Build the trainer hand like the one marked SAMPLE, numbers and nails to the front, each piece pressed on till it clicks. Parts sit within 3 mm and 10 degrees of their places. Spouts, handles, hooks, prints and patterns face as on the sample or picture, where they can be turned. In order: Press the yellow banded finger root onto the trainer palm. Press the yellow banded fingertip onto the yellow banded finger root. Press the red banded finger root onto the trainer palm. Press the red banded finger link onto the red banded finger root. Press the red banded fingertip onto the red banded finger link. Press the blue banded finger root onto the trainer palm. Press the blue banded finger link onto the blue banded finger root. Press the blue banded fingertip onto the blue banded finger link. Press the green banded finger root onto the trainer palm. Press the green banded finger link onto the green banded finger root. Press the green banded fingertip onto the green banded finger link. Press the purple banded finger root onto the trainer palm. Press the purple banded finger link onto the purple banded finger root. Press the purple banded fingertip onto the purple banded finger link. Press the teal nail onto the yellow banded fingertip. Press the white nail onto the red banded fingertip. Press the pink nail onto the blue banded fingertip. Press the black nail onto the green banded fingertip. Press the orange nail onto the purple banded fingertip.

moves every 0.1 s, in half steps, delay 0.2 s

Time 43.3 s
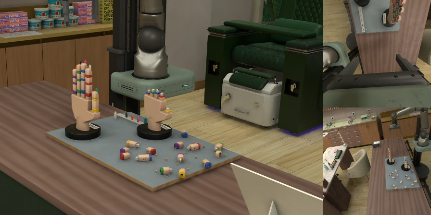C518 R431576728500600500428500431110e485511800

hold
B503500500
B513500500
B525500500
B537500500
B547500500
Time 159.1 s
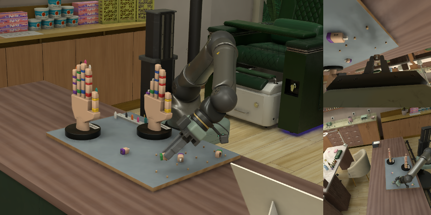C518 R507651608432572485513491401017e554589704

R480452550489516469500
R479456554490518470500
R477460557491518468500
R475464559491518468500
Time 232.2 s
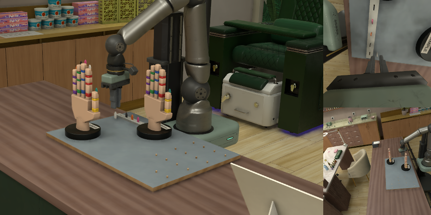C518 R462655725500600500444500417012e532552763

hold
hold
R500502500500510500500
R500506500500522500500
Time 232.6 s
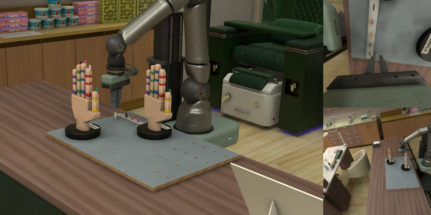C518 R462655725500600500444500417012e532552763

R500514500500522500500
R501520498500516500500
R501522498500510500500
R500522500
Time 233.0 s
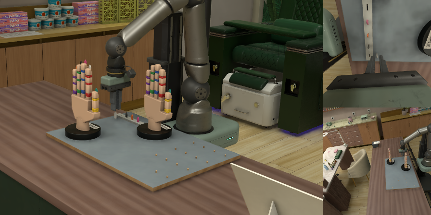C518 R462658725500600500433500426012e531552763

R500514500
hold
R500500500
R500500500500500500487
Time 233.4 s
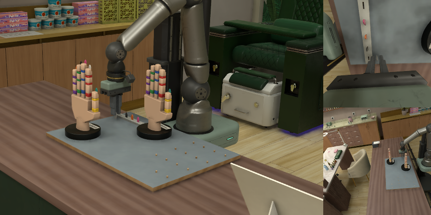C518 R462661724500600500431500428012e528553762

hold
hold
hold
hold
hold
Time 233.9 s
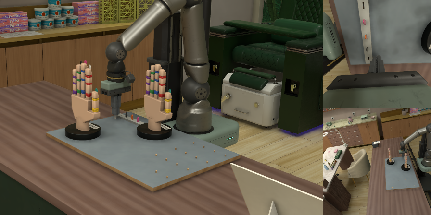C518 R462661724500600500431500428001e528553762

R500482500
R503460500
R515438496500502500500
R528420493500504500500e562496514
